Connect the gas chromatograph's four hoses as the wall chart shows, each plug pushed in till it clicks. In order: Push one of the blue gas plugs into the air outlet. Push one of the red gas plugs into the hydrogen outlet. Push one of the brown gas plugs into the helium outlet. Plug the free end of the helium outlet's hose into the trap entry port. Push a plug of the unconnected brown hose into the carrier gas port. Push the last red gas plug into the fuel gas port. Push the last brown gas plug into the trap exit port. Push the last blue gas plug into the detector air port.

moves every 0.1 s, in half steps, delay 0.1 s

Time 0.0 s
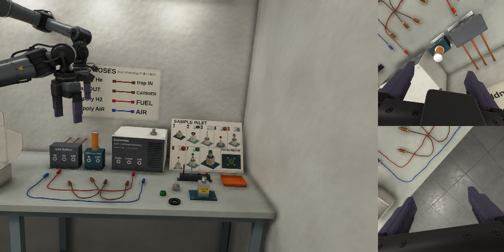C512 R399547488501600508585504448094e327522439 L372542593507600500426505567094e308452630

hold
B502499501
B507496503
B513492506
B520488509
B527484512
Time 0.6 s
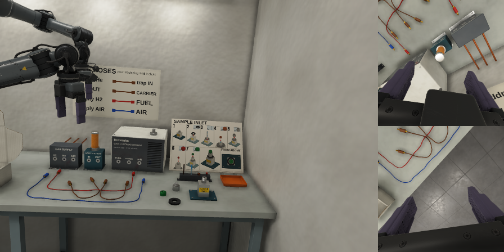C512 R403547487501600509586504449094e331522438 L375542592507600500425505566094e310452629

B533480514
B539477517
B544475519
B548472521
B551470523
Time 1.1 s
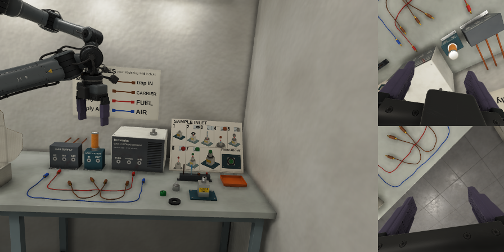C512 R425547485500600508589504454094e354522431 L390542588507600501421505562094e321452620

B554468524
B557467525
B560466526
B561465526
B560465526
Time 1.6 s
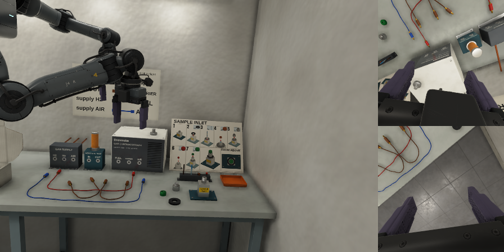C512 R458547484499600508593504463094e391522423 L412542583507600502416505554094e341452609

B559465526
B558466526
B557468525
B554469524
B550471522
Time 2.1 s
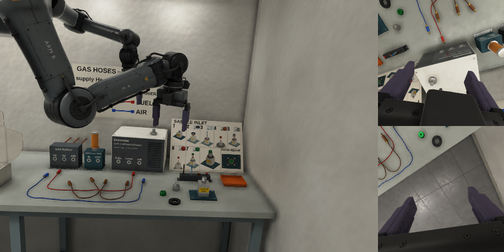C512 R491547486499600508596504472094e431522419 L437542580507600502411505545094e363452598

B545473520
B541476518
B536479516
B530483513
B523486510
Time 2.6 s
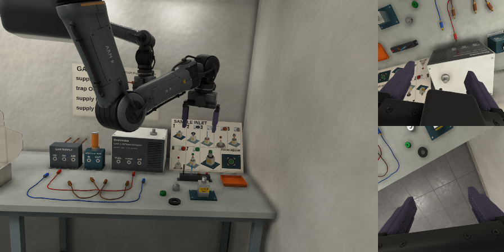C512 R514546489498600508598504479094e462522418 L453542579507600503408505539094e380452592

B517490507
B510494505
B504497502
hold
hold
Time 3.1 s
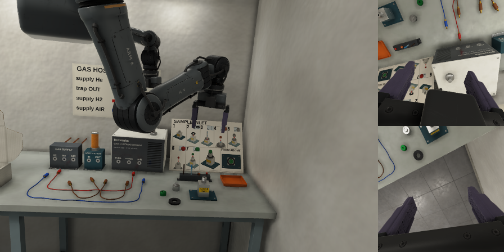C512 R522547490498600508598504481094e472522419 L459542579506600503407505537094e386452590

hold
hold
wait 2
L501504497500498500500
L502508495499496498500
L502514492496492497500
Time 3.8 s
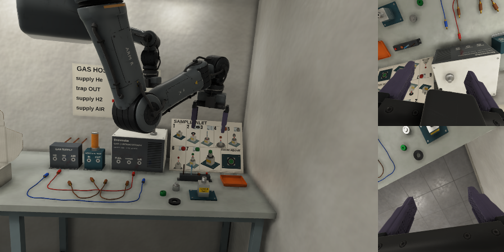C512 R522547490498600508598504481094e472522419 L459542579507600503407505536094e386452590

L502520492496488497500
L504526486495484496500
L504530482494480494500
L503534480494478494500
L502540478493474495500e494520497
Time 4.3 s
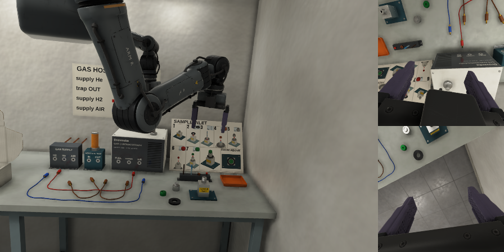C512 R522547490498600508598504481094e472522419 L460548575510600500403510524094e386454590

L502544476492470493500e493524495
L499548473492466493500e493522495
L498548471489462492500e490520494
L494552469487458493500e487522493
L491554468487456493500e484524493
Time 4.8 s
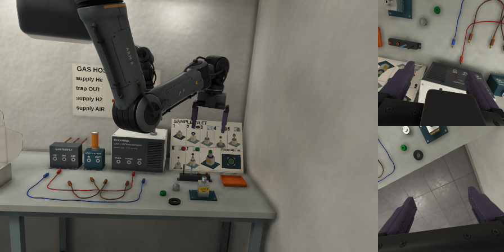C512 R522547490498600508598504481094e472522419 L460561569516599496402516493094e384460589

L487556468487452493500
L481556470487448493500
L476556470486446496500e480526488
L472554470486444496500
L465554471486440496500
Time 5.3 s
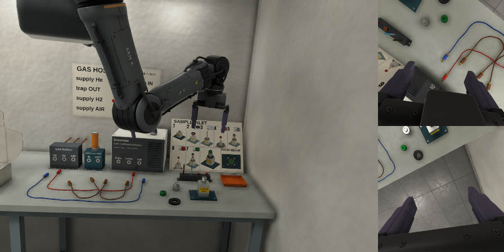C512 R522546490498600508598504481094e472522419 L455576560524597493417517446094e380467586

L459552477486438496500e472520486
L453550478487436498500e468522484
L444548478487434498500e471518484
L439546481487434498500e468516484
L433542487488434500500e467514482
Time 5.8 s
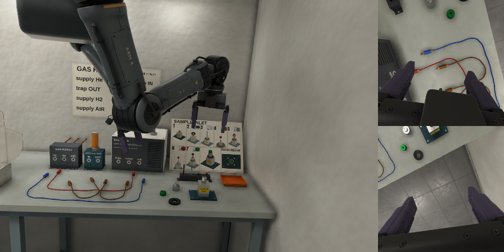C512 R522547490498600508598504481094e472522419 L443591553530595497464508407094e373472583

L427538488490432499500e467512482
L423532493493432499500e467508482
L416528494494434501500e467506482
L411522497496434500500e464504481
L408518499497436499500e464502481
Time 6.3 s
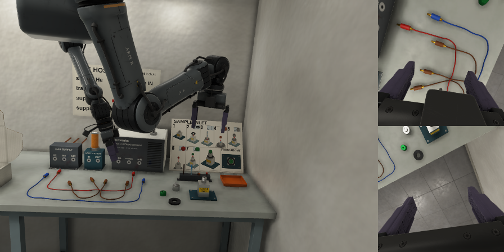C512 R522546490498600508598504481094e472522419 L423601550528596508528500404094e363475578

L406512500500438500500e467498482
L405508503502440499500e470498483
L405504503502442499500e470496483
L405498503504444500500e471494484
L409494505506448499500e473492485
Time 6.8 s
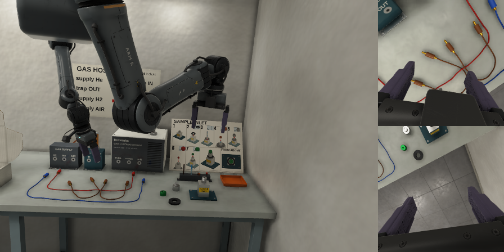C512 R522547490498600508598504481094e472522419 L396604551520596522577499437094e354474573

L412490503506452499500e473490485
L416486506507456501500e476490486
L422486505507460501500e480490488
L430484505508464498500e481490490
L437484506508470498500e482492489
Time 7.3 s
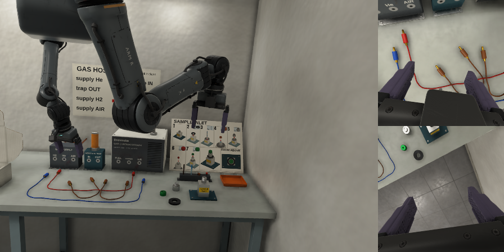C512 R522547490498600508598504481094e472522419 L372601552507594534597501477094e348472569

L443484505507474501500e486492492
L454484503507478501500
L463486503506482499500
L469490501504486500500
L479494503503490501500
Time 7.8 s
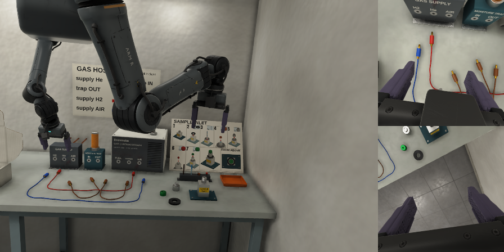C512 R522547490498600508598504481094e472522419 L358596553499591541600500501094e344469567

L489496501502494499500
hold
hold
hold
L496508500500500500460
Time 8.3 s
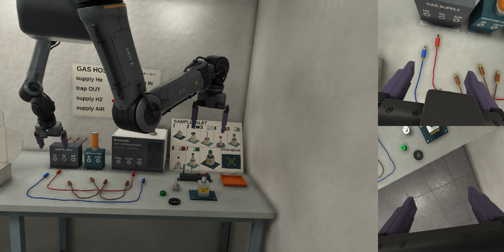C512 R522547490498600508598504481094e472522419 L355595554498591542600500506094e343469567

L489520504500500500460
L479538507500500500460
L471556509498502501500
L463570512498502501460
L460574515498502501460
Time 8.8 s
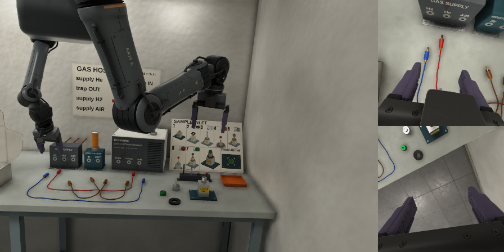C512 R522547490498600508598504481094e472522419 L350604555498591542600500506064e342473563

L461570513
L466560512
L474542507
L487524505
L495512503
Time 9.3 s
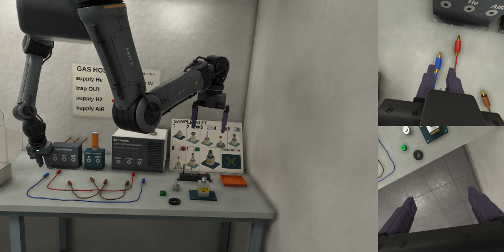C512 R522547490498600508598504481094e472522419 L341621559498591541600500505024e339485553

hold
hold
L500498500
hold
hold
L498508501500502500500
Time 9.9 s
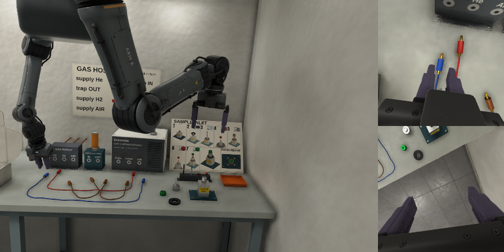C512 R522547490498600508598504481094e472522419 L340622559498591541600500505024e340486553

L499516503
L499528503
L501536506499500498500
L500536504
L500530504
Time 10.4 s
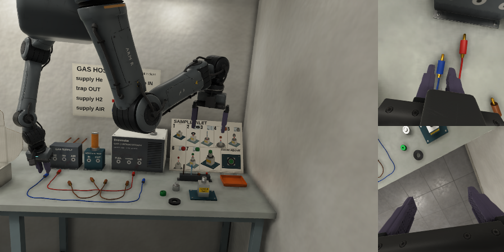C512 R522547490498600508598504481094e472522419 L340629560499591541600500504024e340490549

L499524503
L499518503
hold
hold
L498500501500500500476
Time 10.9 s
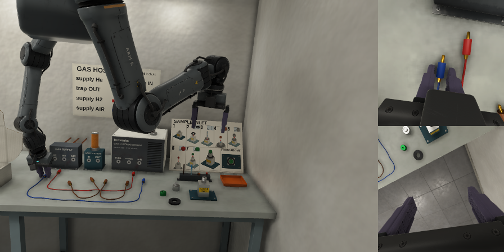C512 R522547490498600508598504481094e472522419 L340634561499591541600500504024e342495545

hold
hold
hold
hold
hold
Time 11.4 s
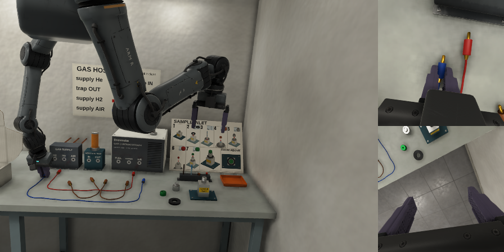C512 R522547490498600508598504481094e472522419 L340634561499591541600500504013e342495545

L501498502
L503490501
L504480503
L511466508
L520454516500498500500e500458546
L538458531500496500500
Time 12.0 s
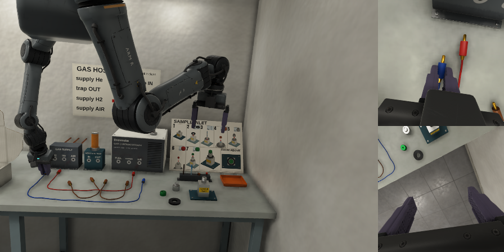C512 R522547490498600508598504481094e472522419 L340631561498591541600500504013e341491549

L557470544
L569486549500496500500
L568496551
L553502553500498500500
L534502552
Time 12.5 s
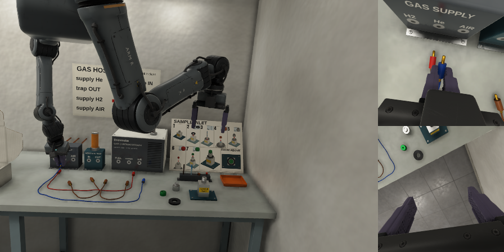C512 R522547490498600508598504481094e472522419 L356623573497591541600500507013e345484559

L515502540
L503502526
L499502510
hold
hold
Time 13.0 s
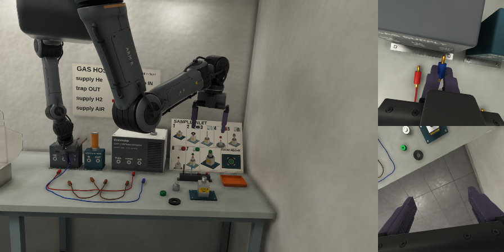C512 R522547490498600508598504481094e472522419 L360623582497591541600500508013e347484562

L501502502486500499500
L501502502471500498500
L501498506467500498500
L499498503469498497500
L498500501481498499500
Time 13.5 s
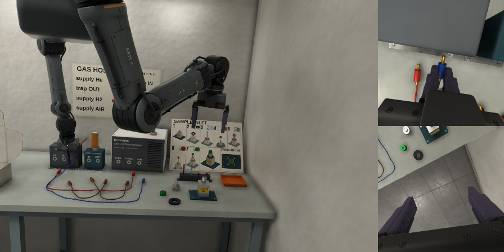C512 R522547490498600508598504481094e472522419 L361624583498597525600500508013e349481566

hold
L499500498498500501500
hold
hold
hold
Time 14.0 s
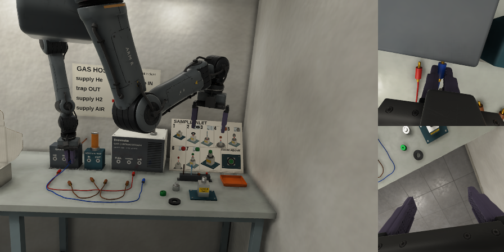C512 R522547490498600508598504481094e472522419 L360623583498599516600501509013e350480567

L500500504
L500498512
L501498513
L501500513
L500500512
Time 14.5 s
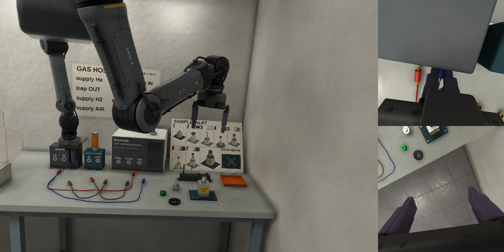C512 R522547490498600508598504481094e472522419 L360623585498599516600500509013e350479567

L499500510
L500500509502502499500
hold
hold
hold
L501498513
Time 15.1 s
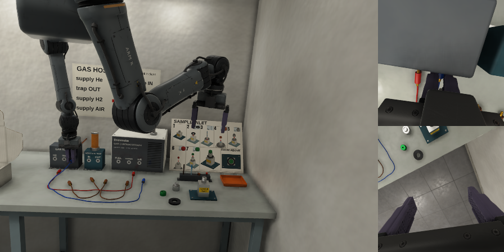C512 R522547490498600508598504481094e472522419 L360623586498599516600500508013e350480567

L500496521504500500500e507498508
L499494526
L498492529507500501500
L497490536
L497488540
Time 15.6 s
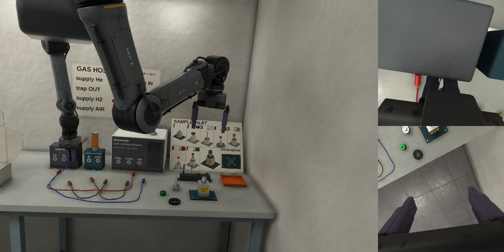C512 R522547489498600508598504481094e472522419 L360623587499599516600500508013e351479569

L498488545510500501500
L497488548
hold
hold
L498490533507498501500
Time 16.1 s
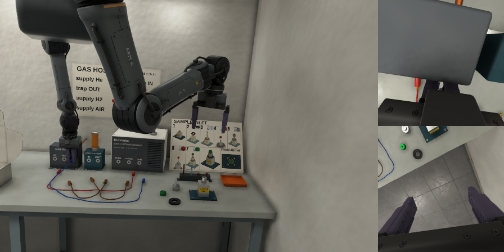C512 R522547489498600508598504481094e472522419 L360623588499599516600500508013e351479569

L498494522505498502500
L501498511503500501500
L501502502502500499500
L502502499
L502502499500500500500
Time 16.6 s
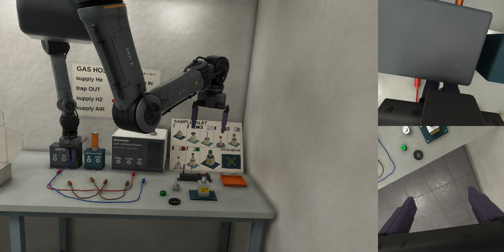C512 R522547490498600508598504481094e472522419 L360623588499599516600500508013e351479568

hold
hold
L500498509502500499500
L499496519504500500500
L498492529507500501500
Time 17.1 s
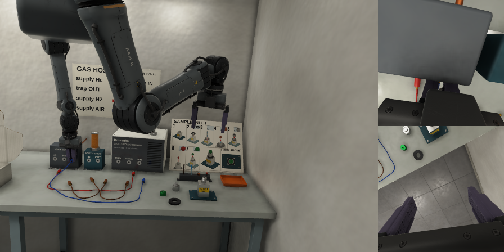C512 R522547490498600508598504481094e472522419 L360623588499599516600500508013e351479568

L498490538
L498488545510500501500
L497486548
hold
L497486548513500502500
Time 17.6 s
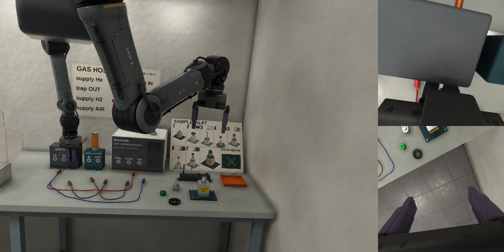C512 R522547489498600508598504481094e472522419 L360623588499599516600500508013e351479569

hold
hold
L497490536509500500500
L499494523504500500500
L500498509503500501500
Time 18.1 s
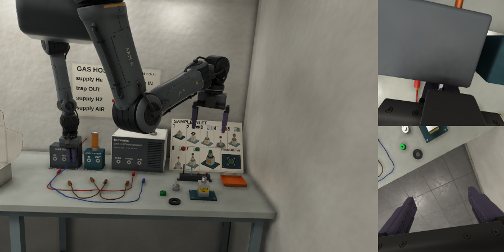C512 R522547489498600508598504481094e472522419 L360623588499599516600500508013e351479568

L502502499500500500500
L503502496
hold
hold
L503502496500500500510
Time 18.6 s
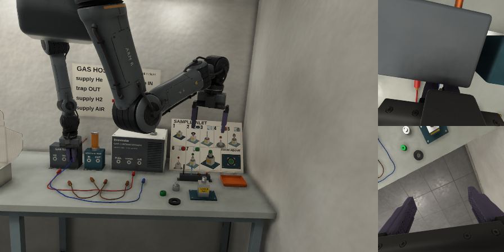C512 R522547490498600508598504481094e472522419 L360623588499599516600500508013e351480568

hold
hold
hold
hold
hold
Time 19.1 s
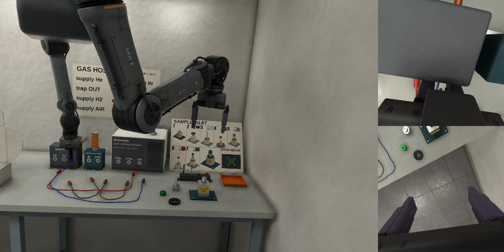C512 R522547490498600508598504481094e472522419 L361624588499599516600500508023e351480568

L498496501
L499488498
L495476491
L488464479503500501500
L479470466512498500500
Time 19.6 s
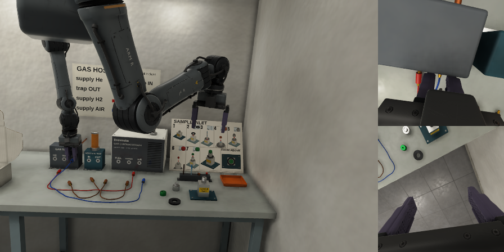C512 R522547490498600508598504481094e472522419 L360620586498599517600500508023e351477569

L468494451522498502500
L463516443527496503500
L466524448526496501500
L473522465520498503500e483540457
L484516479513498502500e493530472
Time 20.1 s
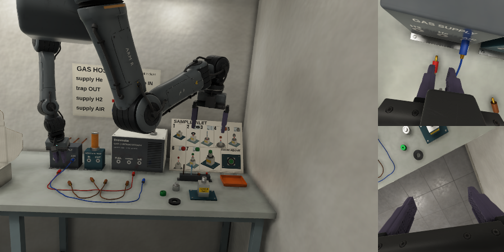C512 R522547490498600508598504481094e472522419 L351621574496593536599500511023e344479563

L493508492507498501500
L497504495
hold
hold
L501506502
L499516503
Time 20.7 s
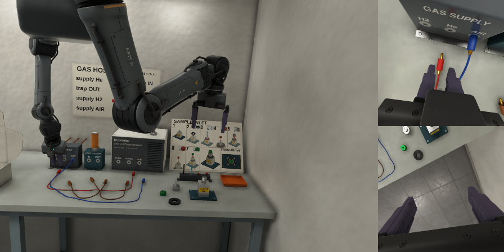C512 R522547490498600508598504481094e472522419 L350622572495592540599500512023e343483559

L499528503502502499500
L500536504
L500536504
L501532506
L500524504
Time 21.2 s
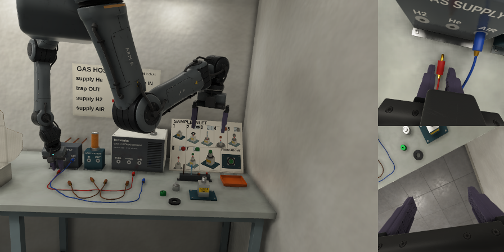C512 R522547490498600508598504481094e472522419 L350630573496591541599500511023e344490554

L499518503
hold
L500502500
L500500500500500500477
hold
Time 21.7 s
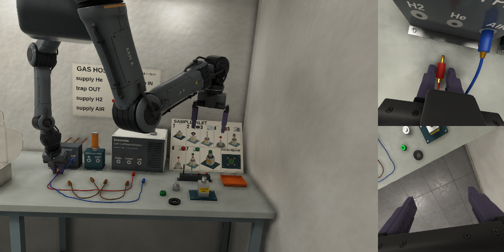C512 R522547490498600508598504481094e472522419 L349634574496591541599500511023e346494551

L500500500
hold
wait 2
L500498500
L498492501
L498484501
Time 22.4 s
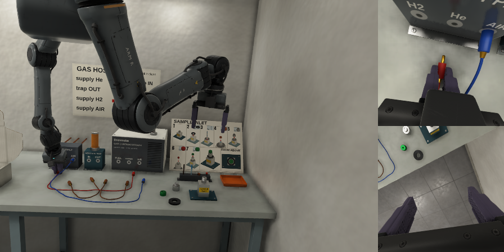C512 R522547490498600508598504481094e472522419 L350634573496591541599500511013e346494551

L494470501
L488458502500502500500
L469456506500504500500
L452464509500504500500e491466521
L452482517e498482513
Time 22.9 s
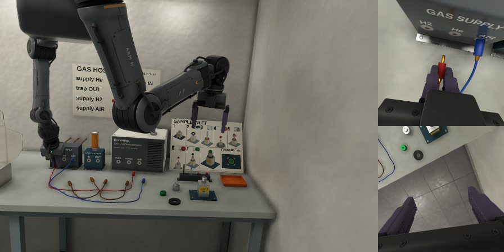C512 R522547490498600508598504481094e472522419 L346625574496591541600500510013e343486556

L464498529500502500500
L481504527
L492502518
L499500510
hold
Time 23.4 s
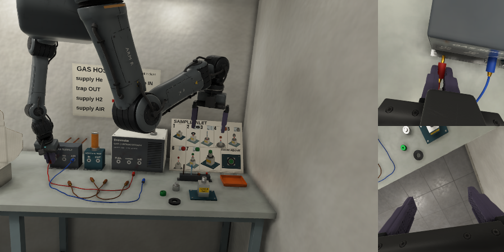C512 R522547490498600508598504481094e472522419 L338623580497591541600500508013e343484557

hold
hold
L501500506
L500500512
L498500517
L498500517
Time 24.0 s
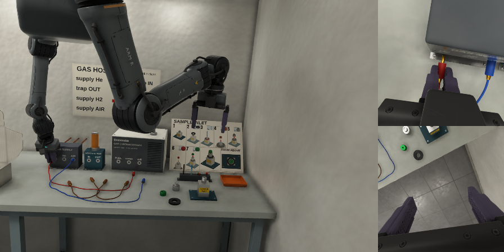C512 R522547490498600508598504481094e472522419 L338623582497591541600500508013e343484558

L498498517
L498496522504500500500
L497492531507500501500
L498488538507500501500
L498486545510500501500
